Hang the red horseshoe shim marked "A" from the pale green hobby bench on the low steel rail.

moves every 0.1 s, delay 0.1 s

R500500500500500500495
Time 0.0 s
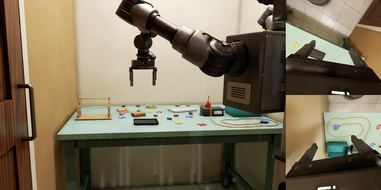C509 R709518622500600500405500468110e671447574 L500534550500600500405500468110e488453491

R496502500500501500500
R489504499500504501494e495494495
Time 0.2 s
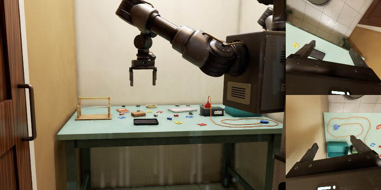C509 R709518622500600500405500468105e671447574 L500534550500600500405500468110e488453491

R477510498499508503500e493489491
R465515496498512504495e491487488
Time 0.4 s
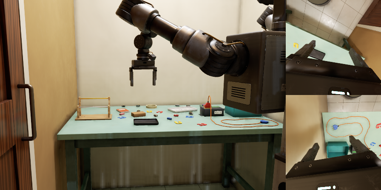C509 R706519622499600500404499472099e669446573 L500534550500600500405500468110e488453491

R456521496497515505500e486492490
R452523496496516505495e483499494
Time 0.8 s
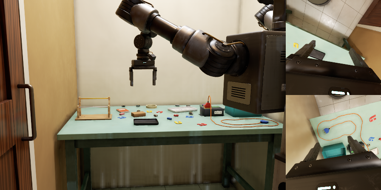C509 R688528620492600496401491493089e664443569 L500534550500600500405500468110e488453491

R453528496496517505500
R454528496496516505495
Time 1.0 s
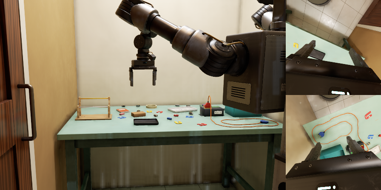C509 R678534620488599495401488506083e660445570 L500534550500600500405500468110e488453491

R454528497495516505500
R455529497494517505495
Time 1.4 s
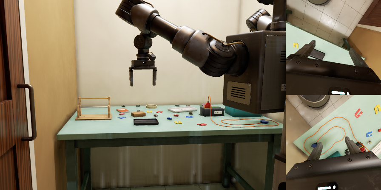C509 R659546619479597491406483531073e654450571 L500534550500600500405500468110e488453491

R456530497494516504500e481526506
R456531497494516504495e484525506
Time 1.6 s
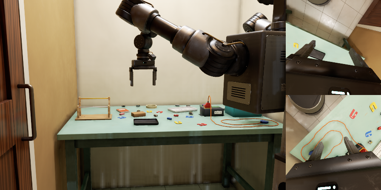C509 R650553618475596489411482542067e651455573 L500534550500600500405500468110e488453491

R456532497493516504500e488525506
R458532498493516504500e487529506
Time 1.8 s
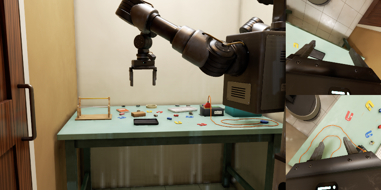C509 R640559618471595488417482553062e647460574 L500534550500600500405500468110e488453491

R458532498493516504500e487531506
R458532498492515504500e487534505
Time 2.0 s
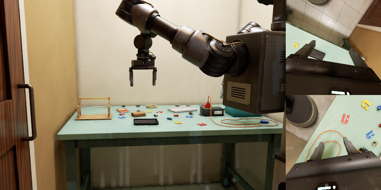C509 R631566617467593486425483564062e644466575 L500534550500600500405500468110e488453491

R458533498492515504500e491534506
R458535498491516504500e491539505
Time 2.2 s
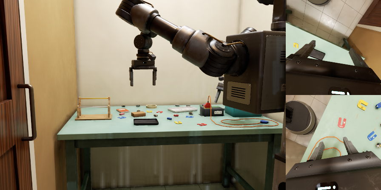C509 R622573617463592485433485572062e642473576 L500534550500600500405500468110e488453491

R459534499491516503500e493541505
R460535499491515503500e493545503
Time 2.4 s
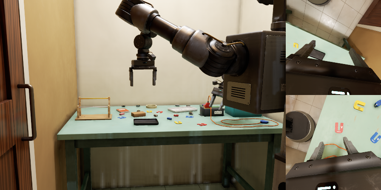C509 R613580617459590483442489581062e640481578 L500534550500600500405500468110e488453491

R463533499492514503500e495542502
R467531499492512503500e499542502
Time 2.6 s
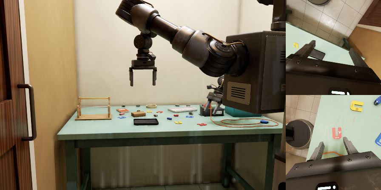C509 R605587616455588481451494587062e639490578 L500534550500600500405500468110e488453491

R476523500494509502500e502534502 Le500500500
R485516500496506501500e504524502
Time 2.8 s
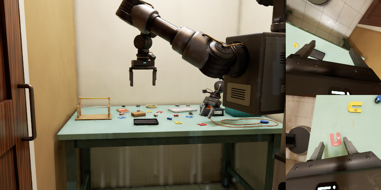C509 R598594616452586480459498591062e639499579 L500535550500600500405500468110e488453491

R492508501498504501500e503514500
R498508499e500512499
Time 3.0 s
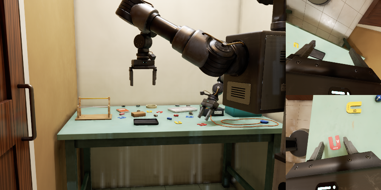C509 R596596616451585480462500593062e640504579 L500534550500600500405500468110e488452491

R500503500
R500501500
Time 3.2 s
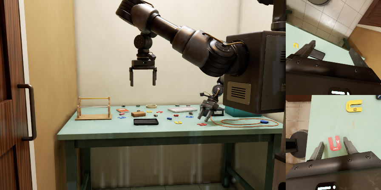C509 R595597616451585480463501593062e640507579 L500534550500600500405500468110e488453491

hold
hold
R501500500501500500496
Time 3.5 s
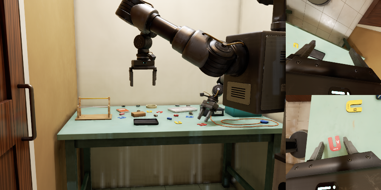C509 R595597616451585480463500593062e640508579 L500534550500600500405500468110e488453491

R501502501
R500504501
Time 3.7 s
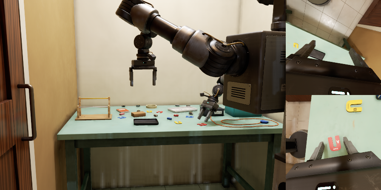C509 R595598616451585480463500593061e639507579 L500534550500600500405500468110e488453491

R501505501
R501505501500499500500
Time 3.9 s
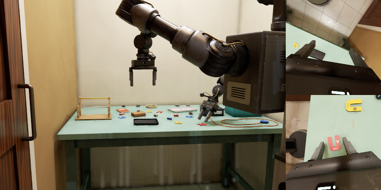C509 R595598617451585481463500593058e640508579 L500534550500600500405500468110e488453491

R501505501
R501505500
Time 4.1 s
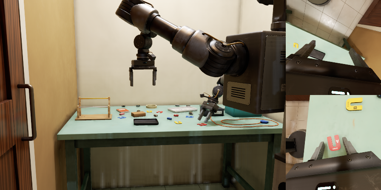C509 R596599617451585481463500593058e640509579 L500534550500600500405500468110e488453491

R501505500
R501505501
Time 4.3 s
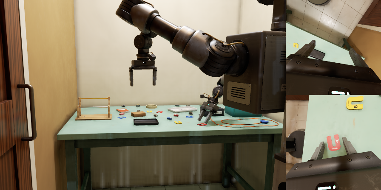C509 R596601617451585480462500593058e641511580 L500534550500600500405500468110e488453491

R501504501
R500503500
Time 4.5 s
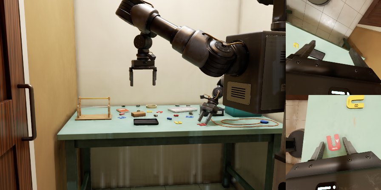C509 R596602617451585480462500593058e642512580 L500534550500600500405500468110e488453491

R500503500
R500503500
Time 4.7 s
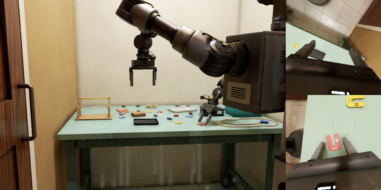C509 R596602617451585480462500593058e642512580 L500534550500600500405500468110e488453491

R500502500e500506499
R500502500
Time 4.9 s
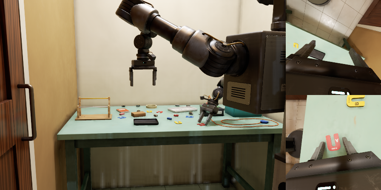C509 R596603617451585480462500593058e642513580 L500534550500600500405500468110e488453491

R500503499
R500503500
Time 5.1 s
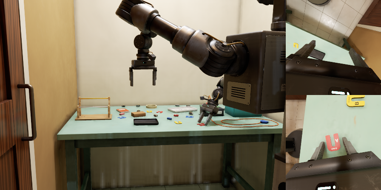C509 R596603617451585480462500593058e642515579 L500534550500600500405500468110e488453491

R500500500
hold
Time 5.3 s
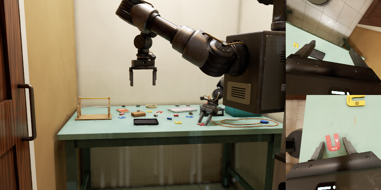C509 R596604617451585480462500593058e643515580 L500534550500600500405500468110e488453491

hold
hold
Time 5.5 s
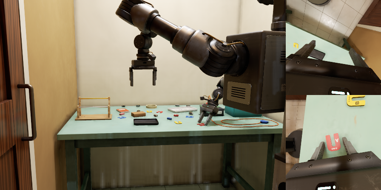C509 R596604617451585480462500593058e643515580 L500534550500600500405500468110e488453491

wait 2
R500500500500500500477
hold
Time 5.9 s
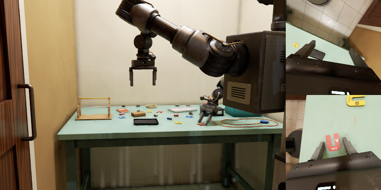C509 R596604617451585480462500593058e643515580 L500534550500600500405500468110e488453491

hold
hold
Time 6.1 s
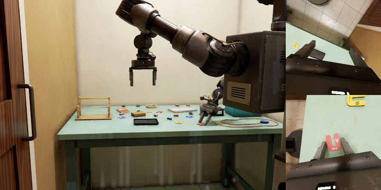C509 R596604617451585480462500593042e643515580 L500534550500600500405500468110e488453491

hold
hold
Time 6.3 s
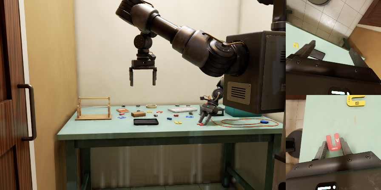C509 R596604617451585480462500593042e642515579 L500534550500600500405500468110e488453491

R500500500500500500493
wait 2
R501493500503497501500
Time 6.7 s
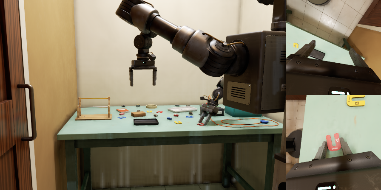C509 R596604617451585480462500593042e643515580 L500534550500600500405500468110e488453491

R502484500508493501500
R505470502514488502500
